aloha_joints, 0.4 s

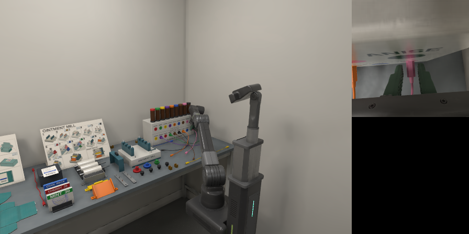R joints 32 65 16 14 77 -33, 752 -440 68, 44 0 -90, 1 -100 1, 24. Torso joints 319. Base. Camera -720 867 732, 77 -58 -27, -60 -80 -1
[0.551, 1.130, 0.281, 0.236, 1.341, -0.575, 0.22, 0.319, 0.000, 0.000, 0.000]

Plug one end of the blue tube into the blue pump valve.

[0.564, 1.046, 0.378, 0.257, 1.334, -0.618, 0.40, 0.319, 0.000, 0.000, 0.000]
